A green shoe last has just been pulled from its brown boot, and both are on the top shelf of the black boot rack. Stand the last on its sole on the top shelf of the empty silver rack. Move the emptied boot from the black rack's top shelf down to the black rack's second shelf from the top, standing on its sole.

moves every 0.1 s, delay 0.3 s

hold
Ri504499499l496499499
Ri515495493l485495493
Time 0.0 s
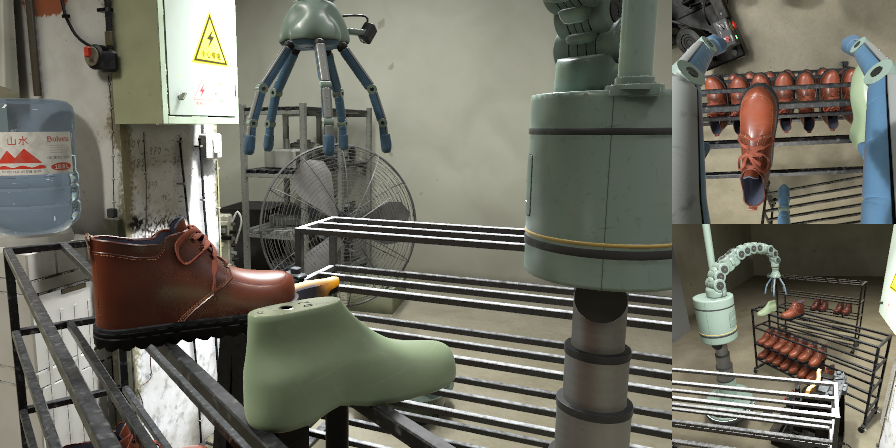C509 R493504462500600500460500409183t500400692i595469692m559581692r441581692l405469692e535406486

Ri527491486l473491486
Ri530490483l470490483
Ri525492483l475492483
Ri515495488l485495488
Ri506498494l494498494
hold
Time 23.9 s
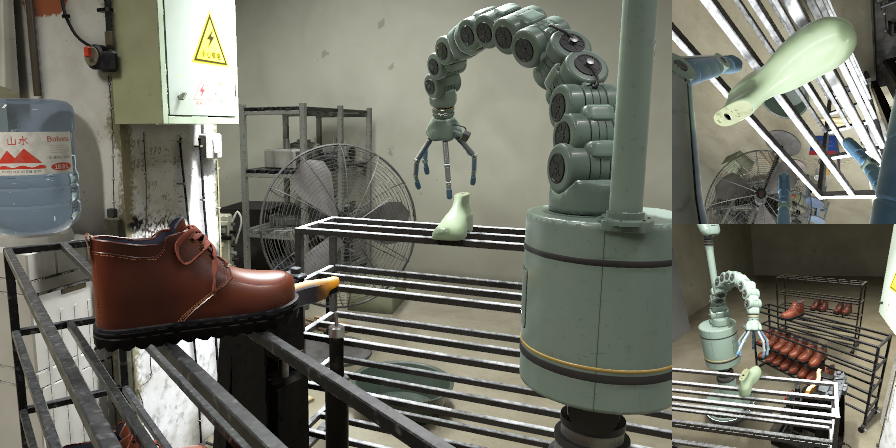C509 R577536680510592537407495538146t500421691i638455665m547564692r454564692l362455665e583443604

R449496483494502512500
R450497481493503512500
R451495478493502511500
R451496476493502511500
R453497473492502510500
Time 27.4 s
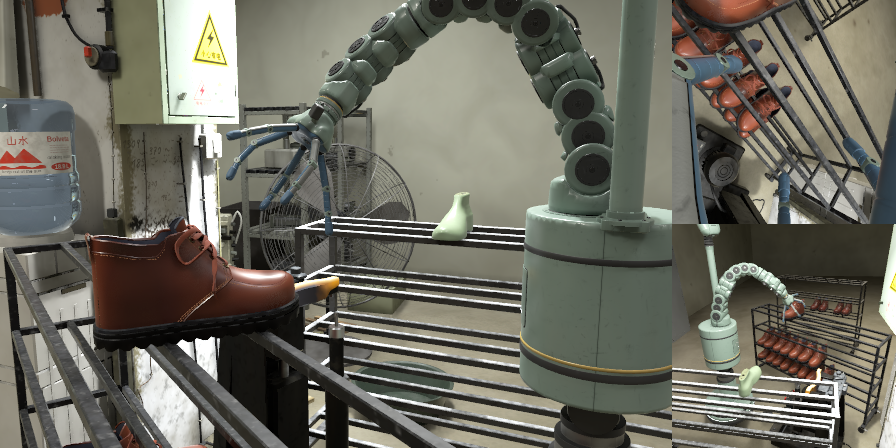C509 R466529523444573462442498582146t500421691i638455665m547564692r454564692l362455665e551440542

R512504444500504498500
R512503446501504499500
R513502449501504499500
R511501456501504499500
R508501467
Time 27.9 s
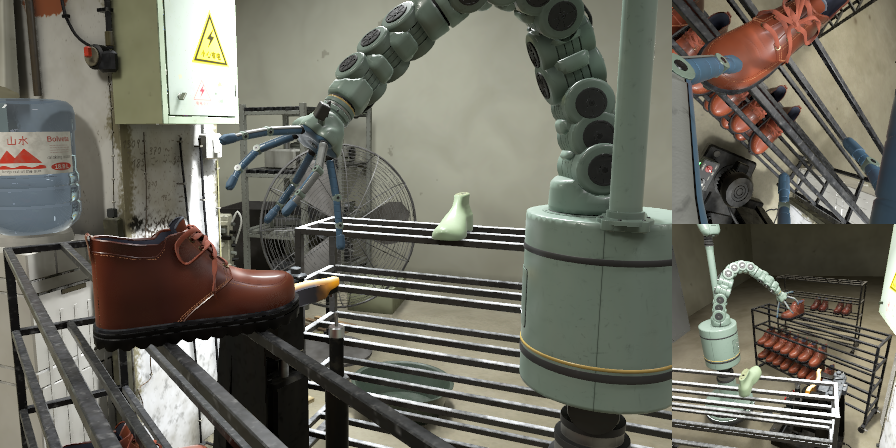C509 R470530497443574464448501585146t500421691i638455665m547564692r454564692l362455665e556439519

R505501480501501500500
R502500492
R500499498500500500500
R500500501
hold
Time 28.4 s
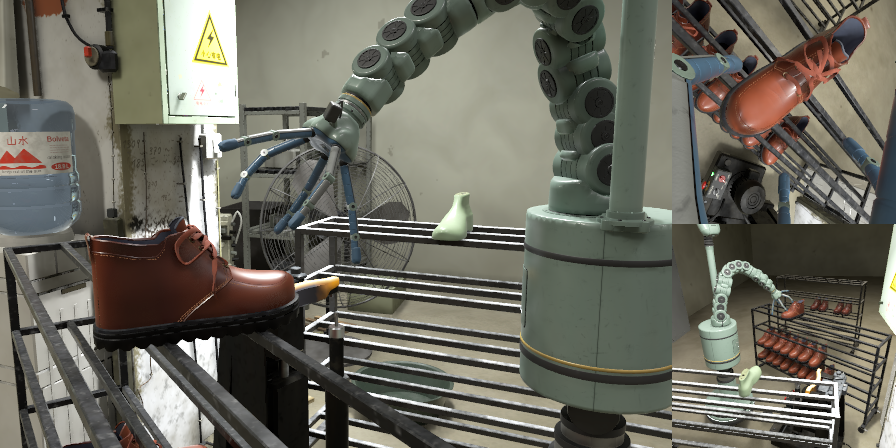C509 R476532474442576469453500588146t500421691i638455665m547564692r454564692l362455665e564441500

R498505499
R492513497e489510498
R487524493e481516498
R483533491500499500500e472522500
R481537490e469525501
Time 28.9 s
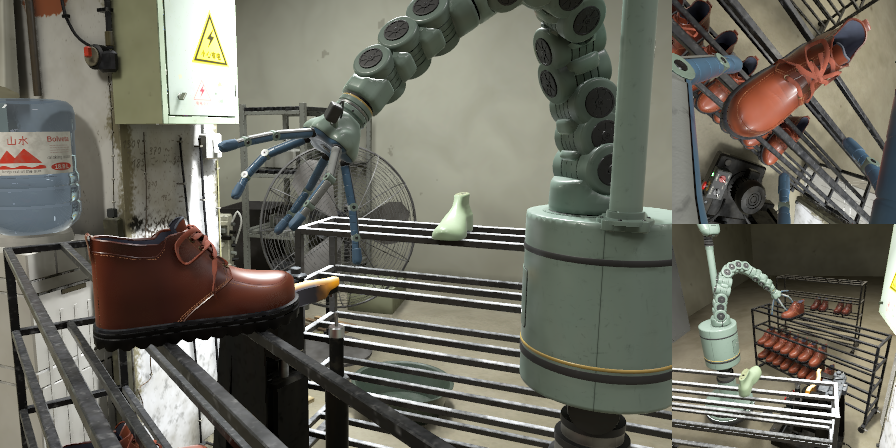C509 R476532474442576470453500588146t500421691i638455665m547564692r454564692l362455665e564441499

R480536491e470526501
R482530491e475523500
R486523493500499501500e481520499
R489517495
R491515495
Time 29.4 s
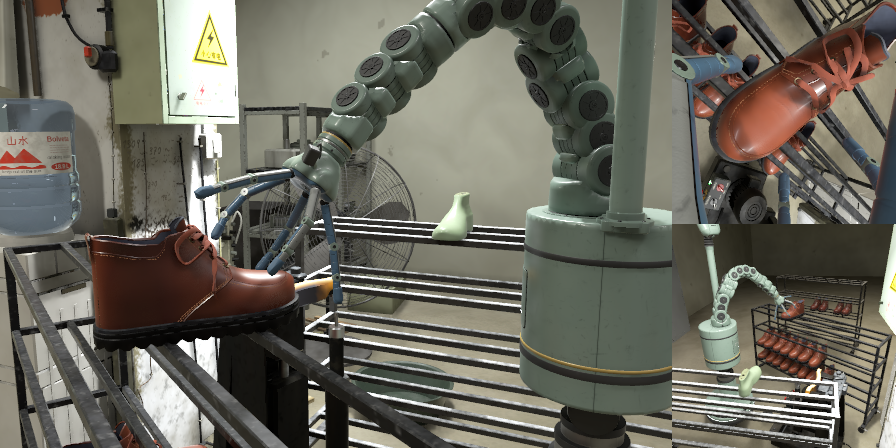C509 R468549469443576469452500588146t500421691i638455665m547564692r454564692l362455665e550453499

R492511495
hold
hold
R500500500
Rt500504500m497496500r502497500
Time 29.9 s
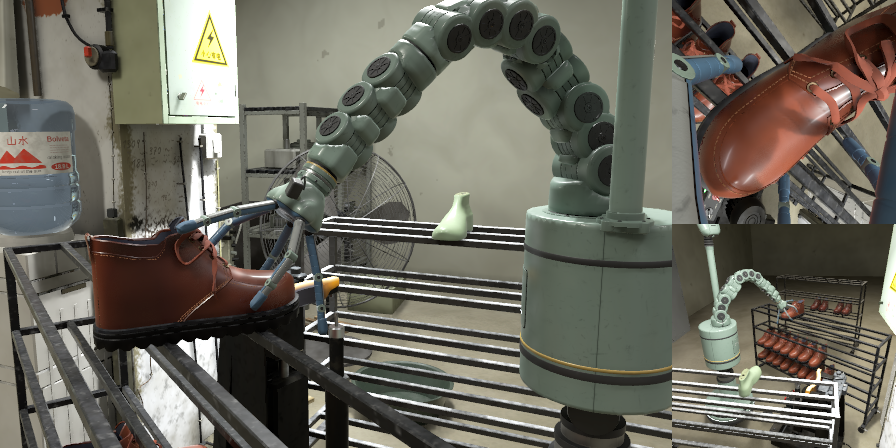C509 R463558466443576469452500587146t500421691i638455665m547564692r454564692l362455665e543461498

hold
Rm497496500r502497500
Rt500502500m497496500r502497500
Rm497496500r503497500
Rt500503500m497496500r503496500
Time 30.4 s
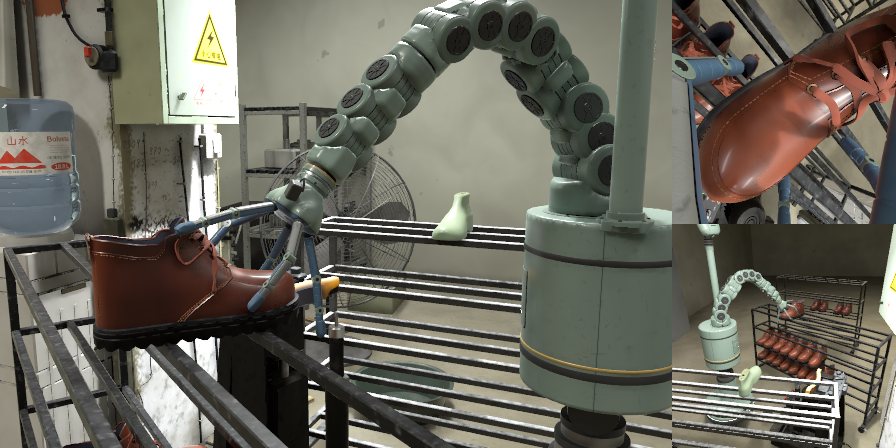C509 R462559466443576469451500587138t500425691i638455665m544561691r456561692l362455665e543461498

Rt500503500m497496500r503496500
Rt500504500m497496500r503496500
Rt500503500m497496500r503496500
Rt500504500m497496500r503496500
Rt500504500m497496500r503496500
Rt500504500m497496500r503496500
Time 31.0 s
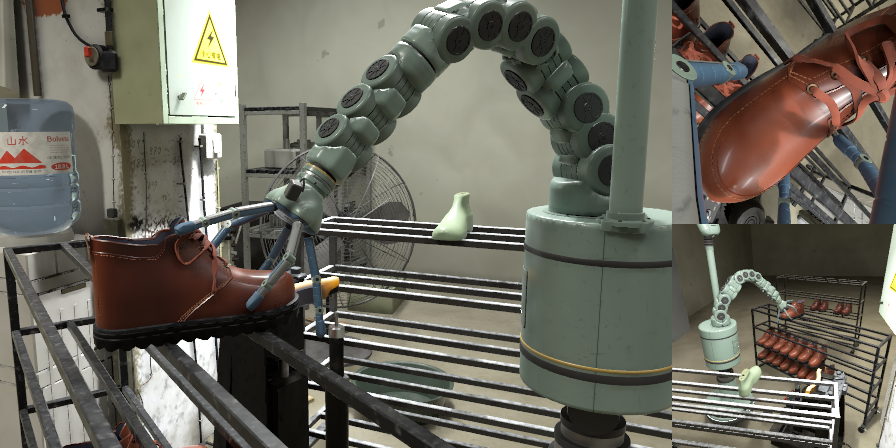C509 R462559466443576469452500587124t500430691i638455665m539554691r460555692l362455665e543461498

Rt500504500m497496500r500501500
Rt500504500m497496500
Rt500504500m497496500
Rt500504500m500499500
hold
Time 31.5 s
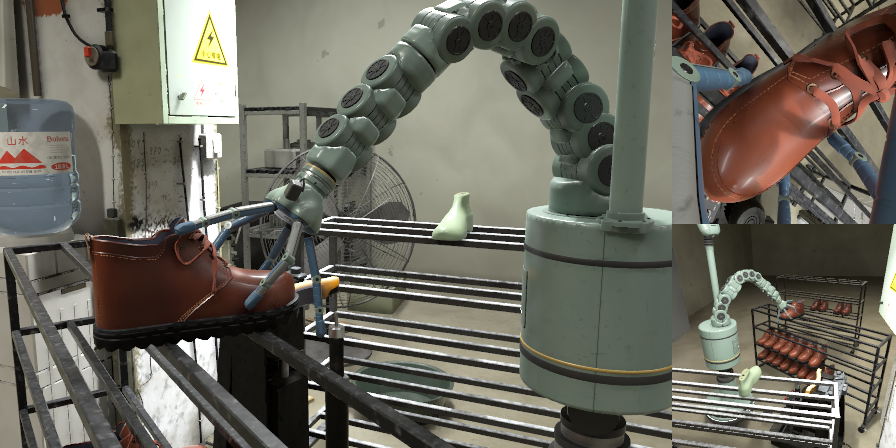C509 R462559466443576469452500587112t500436691i638455665m534547691r462552692l362455665e543461498

Rt500504501
Rt500505500
Rt500501500
Rt500517498i497501504m490486498r510486499l504501504
Rt500537492i493502506m479471494r521471496l508503507
Rt500553485i491503508m471460489r529461492l509503508
Ri491503507m472462490l509503507
Rt500553485i491503507r527463492l509503507
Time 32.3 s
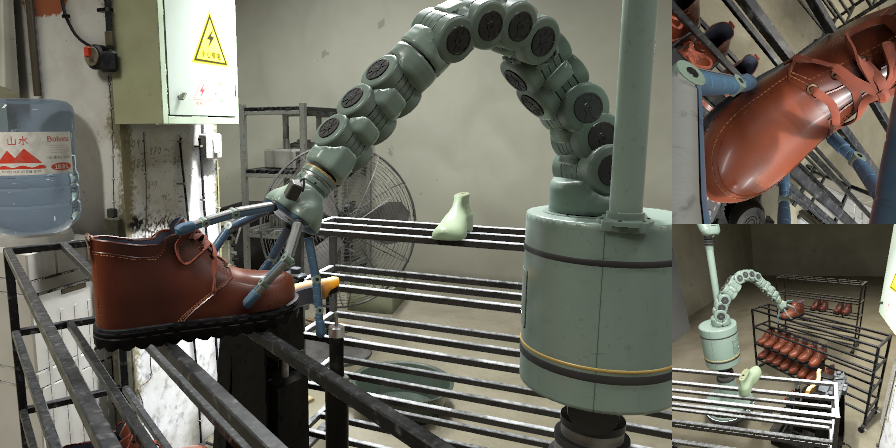C509 R462559466443576469452500587106t500443691i638455666m534546691r463551691l362455666e543461498

R500500499i491503507m474464490l509503507
Ri490503506l510503506
Ri490503506m474463490l510503506
Ri490503506m474463490l510503506
R500496500499500500500i490503505m474463490r526463492l510503505
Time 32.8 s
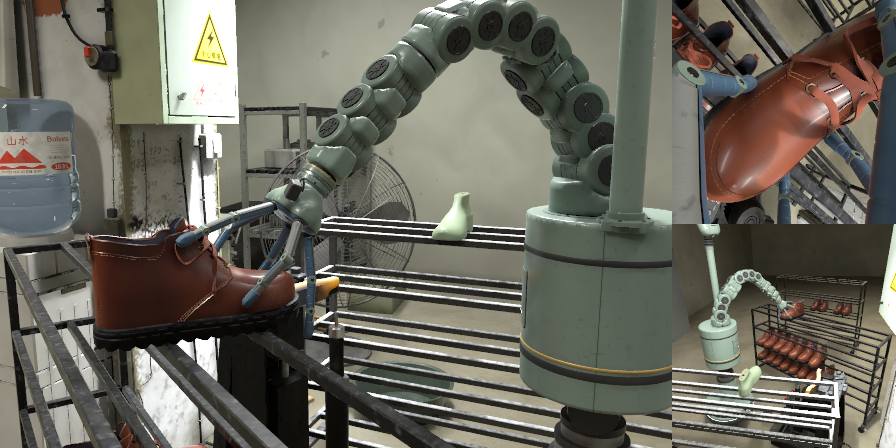C509 R462559466442576469452499588102t500444691i623460678m532544691r464549692l378460678e543461498

R501488501499500501500i490503505m475463490r526463492l508503504
R504482506499499502500i491503505m475463490r526463492l506502502
R509479516499497503500i492503504m475463489l504501502
R514482529499495502500m475463489r526463491l504501502
R518491540499494501500m475463489r526463491
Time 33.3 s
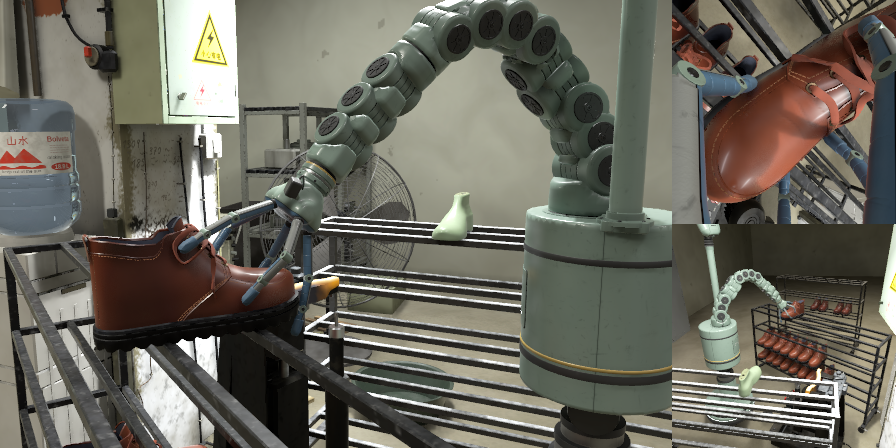C509 R462557466442575468452500588102t500444691i610464685m532544691r464549691l393465687e544460498

R521495544499493500500m475463489r526463491
R523499546500493500500m476463490r525463492
R522498546500492500500m476463490r525463492e505497528
R522499546500492500500m476463489r525463491
R522500546500492500500t500553484m476463489r525463491
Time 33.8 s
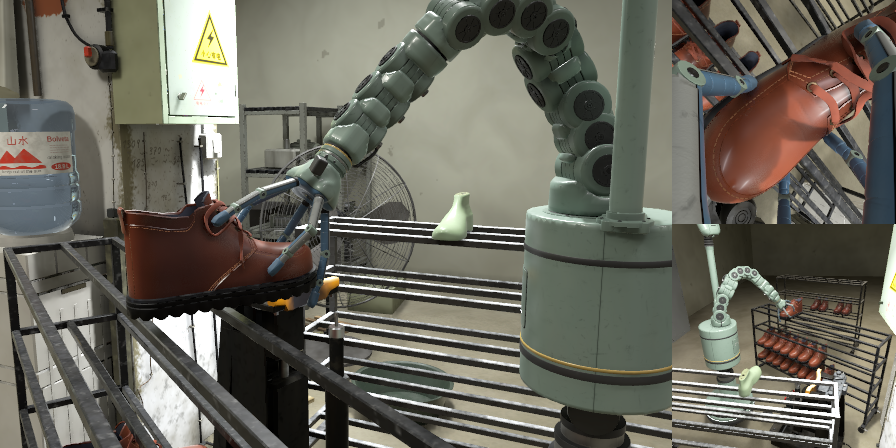C509 R469550478443573463445500584101t500444691i608465686m532543691r464549691l394466688e550454507

R523499546500493500500m476463489r525462492
R523499547500493499500m477463489r525462492
R523498546499492500500m477463489r525462492e500502536
R522499546499493500500m477462489r524462492
R523502546500493500500m477462489r524462492
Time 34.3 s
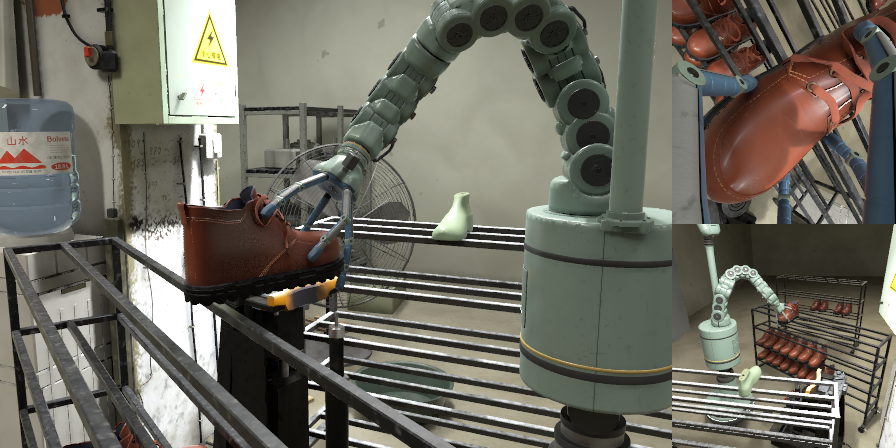C509 R482550504449573455433499574101t500444691i608465687m531543691r464549691l394466688e552453523

R521509542499495500500m477462489r524462492
R520522535499497500500m477462489r524462492
R515534526499501500500m477462489r524462492
R509542514499504500500m477462489r524462492e490529518
R505546505500506500500m478462489r524462492
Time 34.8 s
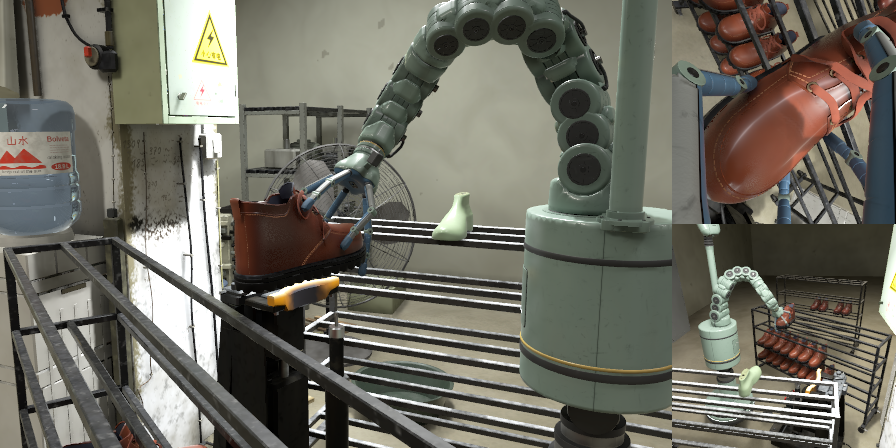C509 R492551525455574449424499565101t500444691i608465687m531543691r464549691l394466688e551454542

R503547501500507501500m478462489r524462492
R503547500500507500500m478462489r524462492
R504548501500507500500m478462489r523461492
R503547500500507500500m478461489r523461492
R503546501500507500500m478461489r523461492
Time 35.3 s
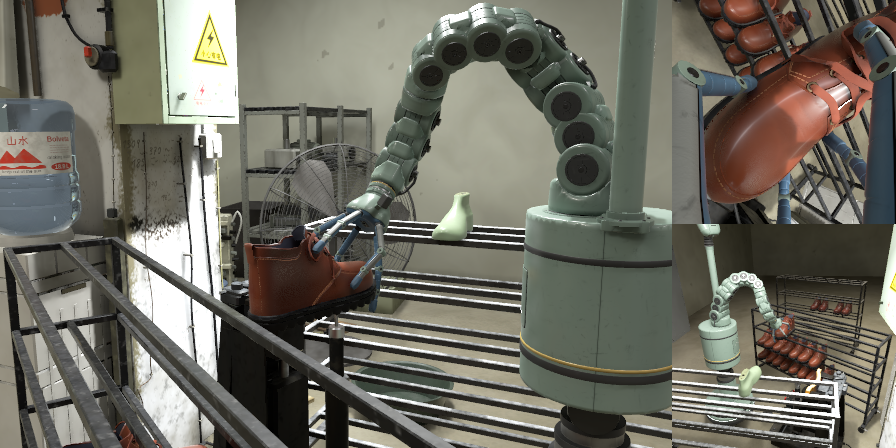C509 R498574534452573451428499570101t500444691i608465687m531543691r464549691l394466688e545470552

R500544499500506500500m478461489r523461492
R498541497500506500500m479461489r523461492e492541498
R493531494500506501500m479461489r523461492e492531492
R487516489500505501500m479461489r523461492e492517489
R487506489499504500500m479461489r523461492e494506489
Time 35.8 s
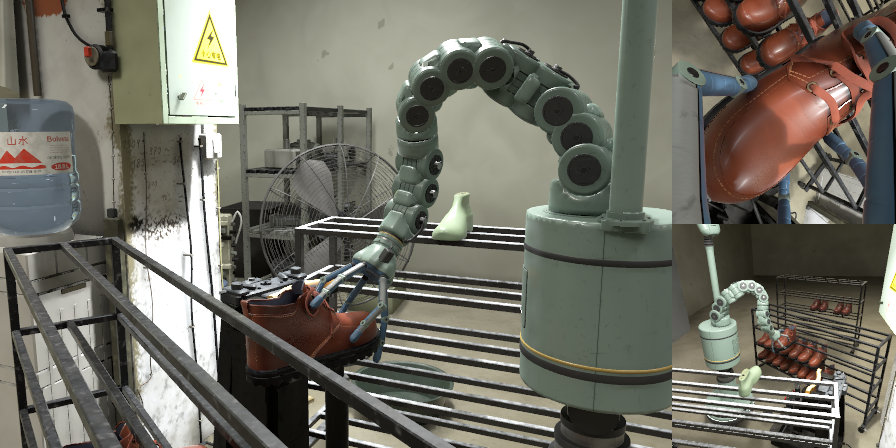C509 R498600534447574458438500578101t500444691i608465687m531543691r464549691l394466688e539491557

Rm479461489r522461492e497500493
Rm479461489r522461492
R499497500m479461489r522461492
Rm479460489r522460492
R497498498499500502500m480460489r522460492
